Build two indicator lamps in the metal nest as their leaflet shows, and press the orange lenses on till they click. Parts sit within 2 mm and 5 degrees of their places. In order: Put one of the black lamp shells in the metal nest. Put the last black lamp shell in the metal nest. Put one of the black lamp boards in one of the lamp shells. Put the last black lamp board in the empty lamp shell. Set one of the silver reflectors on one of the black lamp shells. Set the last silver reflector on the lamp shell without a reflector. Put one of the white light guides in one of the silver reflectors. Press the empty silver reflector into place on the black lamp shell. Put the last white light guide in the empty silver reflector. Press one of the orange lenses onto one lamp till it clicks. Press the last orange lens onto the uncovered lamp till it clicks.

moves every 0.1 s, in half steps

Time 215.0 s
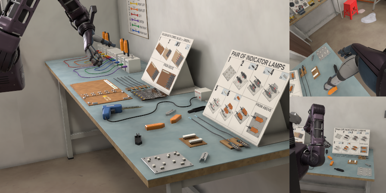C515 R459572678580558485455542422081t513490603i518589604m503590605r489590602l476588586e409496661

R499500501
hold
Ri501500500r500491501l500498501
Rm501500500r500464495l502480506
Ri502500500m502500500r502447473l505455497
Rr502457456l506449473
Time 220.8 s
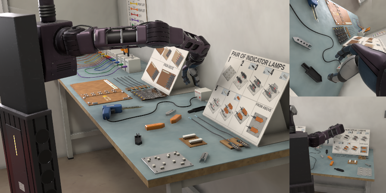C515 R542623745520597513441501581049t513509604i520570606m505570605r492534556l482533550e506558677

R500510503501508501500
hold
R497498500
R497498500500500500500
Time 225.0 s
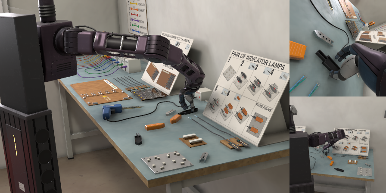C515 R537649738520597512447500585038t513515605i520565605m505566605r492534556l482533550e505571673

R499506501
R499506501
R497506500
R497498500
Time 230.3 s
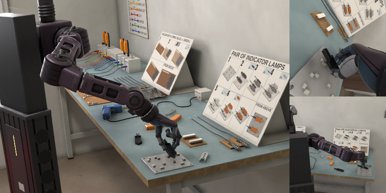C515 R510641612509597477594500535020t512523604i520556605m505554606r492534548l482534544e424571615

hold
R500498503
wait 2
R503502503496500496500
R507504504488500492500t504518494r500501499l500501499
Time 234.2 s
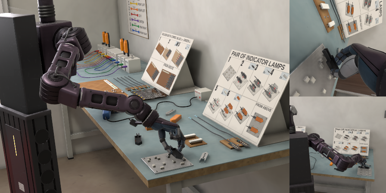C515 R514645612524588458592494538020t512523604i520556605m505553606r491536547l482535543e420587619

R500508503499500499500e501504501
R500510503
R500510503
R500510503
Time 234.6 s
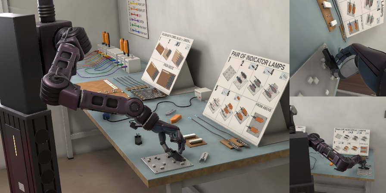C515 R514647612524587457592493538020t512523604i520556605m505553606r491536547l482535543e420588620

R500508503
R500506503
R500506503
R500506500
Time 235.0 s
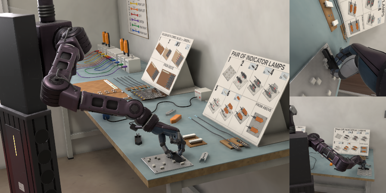C515 R514649612524587457592493538020t512522604i520556605m505553606r491536547l482535543e420589620

hold
hold
R501500501t502513497i499492498m500494498
Rt501505499i500497499m500498499
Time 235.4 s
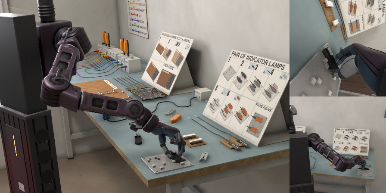C515 R514649612524587457592493538020t512522604i520556605m505553606r491536547l482535543e420589620

R501498501t500499500i500501500m500501500
R500494503t500497500i500503500m500504500
R500474503t499495500i500505500m500506500
R500454503t500485500i500514500m500516500r500500503l500499503
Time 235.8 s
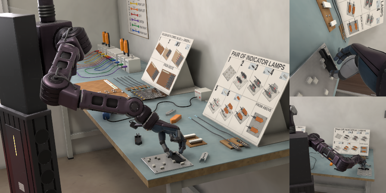C515 R514645612524587458592493538029t512518605i520560606m505558605r491536547l482535543e420588620

R500436503t500489500i500511500r500499503e499456486
R500428503r500498506l501498505e498446485
R500438503l500500503e499456489
R500456503t501500500r500500503l500500502e498470493
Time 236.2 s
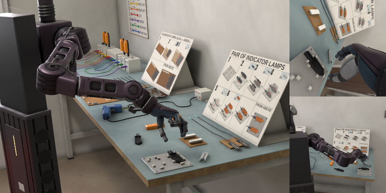C515 R514632612524587457592493538050t512508605i520570606m505570605r491534553l482534548e419579617

R500478503r500500502l500500501
Rl500500501
hold
R500498503r500500501l501500501
hold
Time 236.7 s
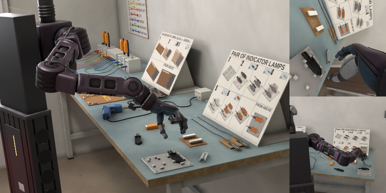C515 R514630612524587457592493538049t513508605i520570606m505570605r491534555l482534549e418577617

R499496501499498501500
R499492499495496503500l500499501
R497486495489492506500
R495478493484486509500e508468494
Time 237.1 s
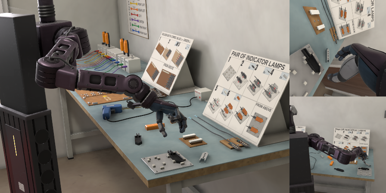C515 R514628611523586454590499543049t513508605i520570606m505570605r491534555l482533550e419573616

R495472493478480513500e508460494
R494466492473476516500e514446494
R494460495469470520500e519436493
R496456502465462525500e521428497
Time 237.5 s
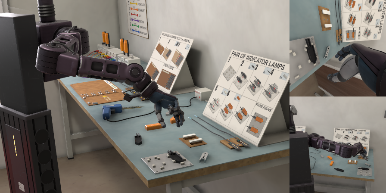C515 R513620608524577441578521559049t513508605i520570606m505570605r491534555l482533550e421562615

R499456507462458528500
R501458517462452530500
R501462525464446535500e546416512
R502468537465440539500e553416518
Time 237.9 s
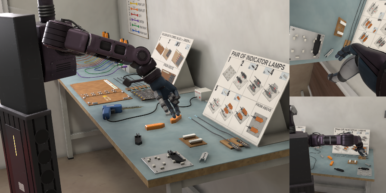C515 R513611612531565431544554572049t513508605i520570606m505570605r491534555l482533550e429545616

R501478547467436540500e561424525
R499488555471432544500e568430532
R495498563477432547500e573440536
R488510570480428549500e576450538
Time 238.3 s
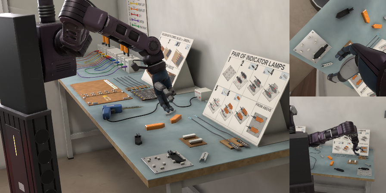C515 R512609624544565438484574566049t513508605i520570606m505570605r491534555l482533550e443529623

R481520572487428550500e577462540
R473528572494430551500e577472542
R463534572502434552500e575482543
R454536569506436553500e573492541
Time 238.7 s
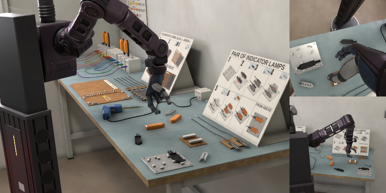C515 R506616640543581459429558540049t513508605i520570606m505570605r491534555l482533550e460522632

R451536564511442550500e566500537
R445536561517448547500e560508535
R444532554518456543500e553512531
R446526548518462540500e547516526
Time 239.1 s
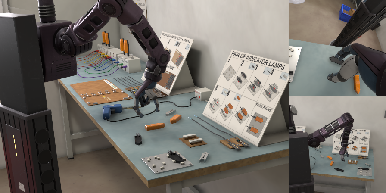C515 R493624653523596482404525512049t513508605i520570606m505570605r491534555l482533550e473522640

R450520541519468536500e539516522
R455516532519476530500e531516517
R463512526516482525500e523514513
R471508520511488518500e518512510
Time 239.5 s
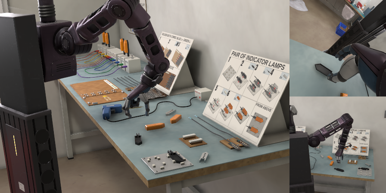C515 R484627660504600497400503497049t513508605i520570606m505570605r491534555l482533550e480526644

R480504514509492511500e510506507
R491502508
R496500504501498501500
R499500501
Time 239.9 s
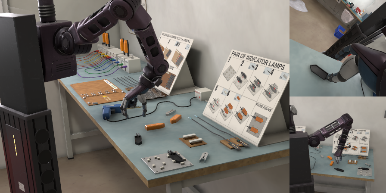C515 R481628662500600500400500494049t513508605i520570606m505570605r491534555l482533550e481526645

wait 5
R497500500
hold
hold
hold
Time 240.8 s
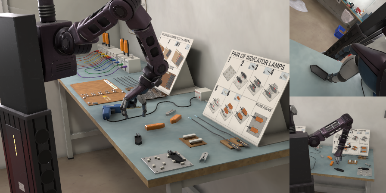C515 R481628661500600500400500494049t513508605i520570606m505570605r491534555l482533550e481526645

R499516501
R499536501499502501500
R501552501
R500556503
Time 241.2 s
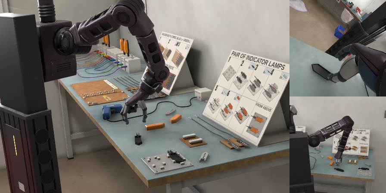C515 R481635661499600500400499495049t513508605i520570606m505570605r491534555l482533550e484533644

R499548501
R499532501
R497516503
hold
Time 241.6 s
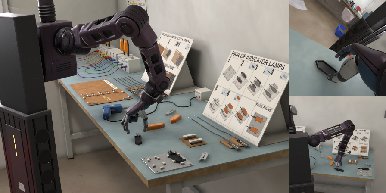C515 R481643661499600500400499495049t513508605i520570606m505570605r491534555l482533550e486541643

R499500501
hold
R500500500t500505500i500495500m500495500
R506508500500500497500
R510518498t500505500i500495500m500495500
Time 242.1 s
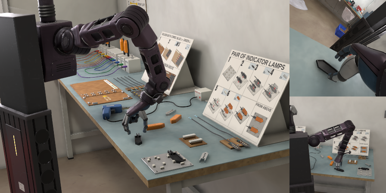C515 R482644661500600500400500495043t513512605i520566606m505567606r491534555l482533550e486541642

R507524498t500504500i500495500m500495500
R503524500t500504500i500495500m500495500
R499520501t500504500i500494500m500495500
R499516501t500504500i500494500m500495500
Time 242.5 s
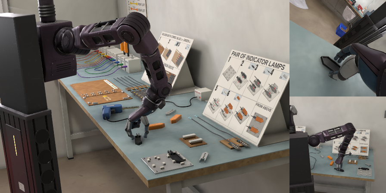C515 R483648661500600500400500495033t513516605i520561606m505562606r491534555l482533550e487547641

R499510501t499504500i500494500m500494500
R499504501500498500500t499504500i500499500m500494500
R499502501t500505500i500502500m500494500
Rt500503499i500497499m500498499
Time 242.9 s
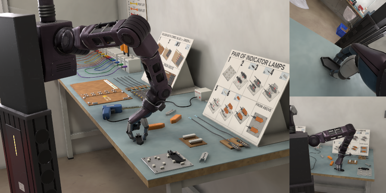C515 R483650661500600500400500494025t513519605i520556606m505556606r491534555l482533550e487549641

Rt501510497i499493498m500495497r500500499l501500499
Rt501517495i499490497m500492496r500500497l501500498
Rt502518495i499491498
Rm500492497l501500498
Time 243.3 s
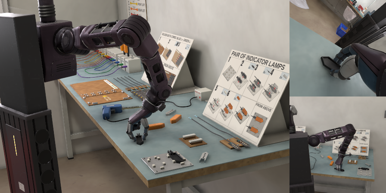C515 R483650661500600500400500494022t513521604i520554605m505555605r491534553l482533548e487549641

R500496503r500500498l501500498
R499490501t501517495r500500498
R500474500r500500498l500500498
R500456494497500497500
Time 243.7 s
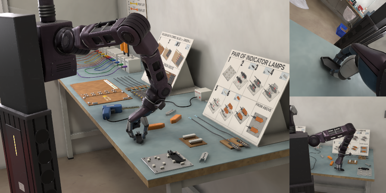C515 R483649661500600500400500494021t513521604i520554605m505555605r492534551l483533546e487546641

R503440479489496488500r500500498l500500498
R506432460482494476500
R512438436471490469500
R519452413464486471500r500501498l500501499
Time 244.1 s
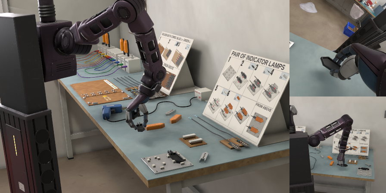C515 R485635651517598487402515488021t513521604i520554605m505555605r492533549l482533544e484527648

R525470394468486482500
R530486382477488496500
R533502376488488505500
R530512379495486512500
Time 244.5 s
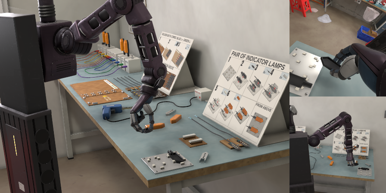C515 R492631626525593473405518476021t513521604i520554605m505555605r492534548l482534544e483524649

R527522395510486522500
R524532417526488531500
R515538444530490529500
R511538467527494524500
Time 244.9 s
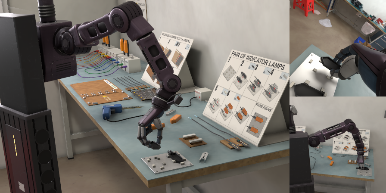C515 R497636608510599486405506469021t513521604i520554605m505555605r492534548l482534544e482538639

R506536484521496516500
R503532494512496508500
R499520499
hold
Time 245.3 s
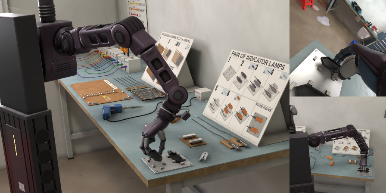C515 R497644605500600500406500467021t513521604i520554605m505555605r492534548l482534544e483548636

hold
hold
R500500503
R501502501497504497500
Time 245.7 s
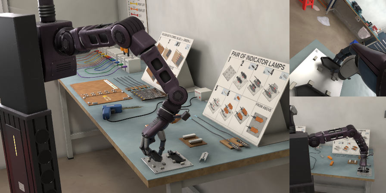C515 R498644605500600499406500467021t513521604i520554605m505555605r492534548l482534544e483549636

R504506498494508497500
R501508499496506499500
R500510500
R500508503
